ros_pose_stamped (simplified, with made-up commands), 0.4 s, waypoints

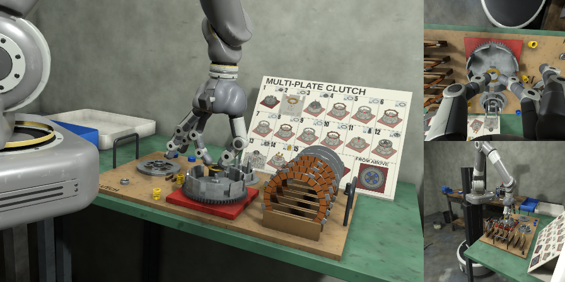R 490 41 110, -1 1 -100, -39 92 1, 13, tips 0 -19 176, 30 100 174, 0 18 178, -30 101 174. Camera -69 -545 360, 66 71 -25, 74 -66 7
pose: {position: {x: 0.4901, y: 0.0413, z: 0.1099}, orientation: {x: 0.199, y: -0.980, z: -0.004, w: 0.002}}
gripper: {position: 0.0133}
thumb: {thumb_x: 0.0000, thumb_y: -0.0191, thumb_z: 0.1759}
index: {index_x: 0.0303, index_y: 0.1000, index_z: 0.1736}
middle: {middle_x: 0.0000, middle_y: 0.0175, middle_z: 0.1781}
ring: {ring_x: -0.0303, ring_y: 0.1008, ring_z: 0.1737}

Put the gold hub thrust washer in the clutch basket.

pose: {position: {x: 0.4901, y: 0.0419, z: 0.1077}, orientation: {x: 0.200, y: -0.980, z: -0.001, w: 0.001}}
gripper: {position: 0.0000}
thumb: {thumb_x: 0.0000, thumb_y: -0.0147, thumb_z: 0.1742}
index: {index_x: 0.0303, index_y: 0.0997, index_z: 0.1738}
middle: {middle_x: 0.0000, middle_y: 0.0109, middle_z: 0.1755}
ring: {ring_x: -0.0303, ring_y: 0.1007, ring_z: 0.1738}
